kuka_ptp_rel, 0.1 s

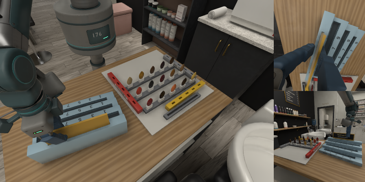R joints 31 69 49 1 62 -107, 671 -385 139, 0 1 -100, -97 24 0, 16. Torso joints 382. Base. Camera 954 -311 551, -52 40 -76, 59 80 2

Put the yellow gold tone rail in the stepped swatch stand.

PTP_REL {A1 -0.11, A2 -1.69, A3 0.60, A4 0.00, A5 1.07, A6 0.12}
